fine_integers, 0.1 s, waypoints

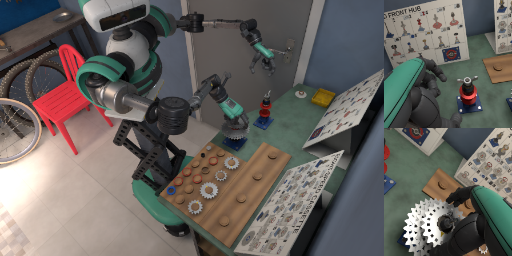R 445 -1 138, 1 3 -100, 94 -35 0, 83, tips 15 -2 125, 24 97 125, 6 97 125, -10 42 58, -22 41 53. L 525 213 251, -8 -42 -90, -98 19 -1, 40, tips 15 -9 117, 15 -85 118, 6 -43 75, -9 -40 66, -21 -39 60. Base. Camera 567 -792 995, -26 62 -74, 95 28 -10
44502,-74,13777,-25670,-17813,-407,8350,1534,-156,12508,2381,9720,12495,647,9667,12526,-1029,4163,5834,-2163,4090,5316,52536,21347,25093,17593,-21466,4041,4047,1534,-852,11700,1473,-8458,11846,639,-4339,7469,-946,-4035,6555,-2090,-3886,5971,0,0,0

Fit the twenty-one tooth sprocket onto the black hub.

44467,-84,13817,-24923,-17294,-1571,6933,1554,484,12595,2388,9417,12546,657,9468,12547,-961,4121,5856,-2114,4088,5305,52459,21292,25104,17572,-21530,3978,4019,1580,-903,11702,1509,-8410,11798,638,-4337,7459,-947,-4037,6465,-2068,-3880,5975,21,42,-1
